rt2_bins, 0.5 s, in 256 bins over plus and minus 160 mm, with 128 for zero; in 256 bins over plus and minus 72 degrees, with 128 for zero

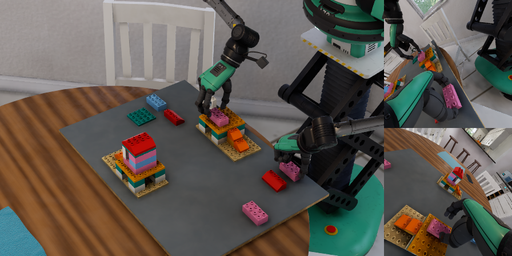R 487 -37 112, 1 0 -100, 100 -2 1, 40, tips 15 19 124, 24 74 125, 6 75 125, -10 41 62, -22 40 56. L 417 219 42, -1 0 -100, 4 100 0, 58, tips 15 -11 125, 24 -84 125, 6 -84 125, -9 -40 63, -21 -39 57. Base. Camera 1376 1079 1162, -46 -64 -62, -81 58 1

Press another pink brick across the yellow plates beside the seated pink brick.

0 140 127 109 128 128 127 148 128 128 128 128 128 128 128 128 128 128 128 129 128 128 130 133 84 151 128 128 128 137 126 145 132 129 121 129 128 121 130 128 128 125 128 128 126 128 128 128
